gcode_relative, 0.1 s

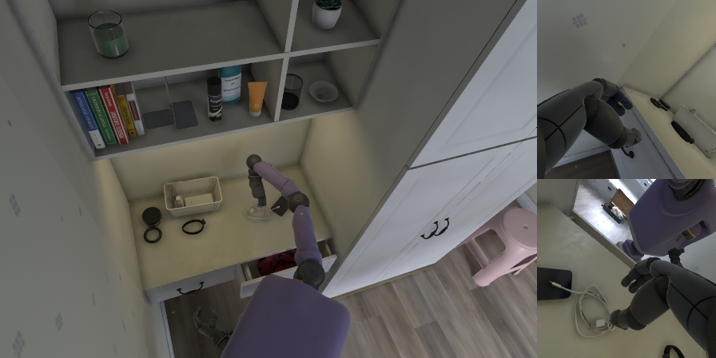R 433 -576 139, 2 -1 -100, -65 76 -2, 44, tips 17 11 105, 26 70 106, 7 70 106. L 400 -27 62, 54 -82 -21, -83 -55 0, 36, tips 17 -15 106, 26 -66 107, 7 -66 107. Camera 118 291 1688, 18 -53 -83, -89 -44 9

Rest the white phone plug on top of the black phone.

T1 G91 G1 X6.3 Y6.2 Z4.5 A-0.1 B0.0 C-0.7 S43.6
T2 G91 G1 X0.0 Y0.0 Z0.0 A0.0 B0.0 C0.0 S35.7
